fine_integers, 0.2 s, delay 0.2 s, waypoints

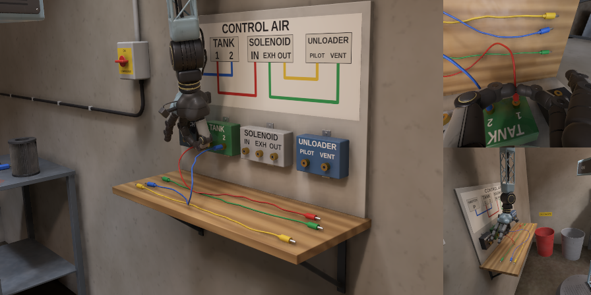R 679 -120 127, 25 12 -96, 40 89 22, 0, tips 0 -15 159, 30 102 172, 0 8 160, -30 102 173. Camera -527 -886 433, 85 48 -21, 48 -88 -3
67938,-11981,12706,6380,28359,2605,0,0,-1496,15863,3034,10206,17225,0,823,16048,-3034,10233,17274

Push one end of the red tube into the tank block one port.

68751,-12255,12692,6170,28135,2667,0,0,-1110,15636,3034,10239,17208,0,311,15732,-3034,10274,17253
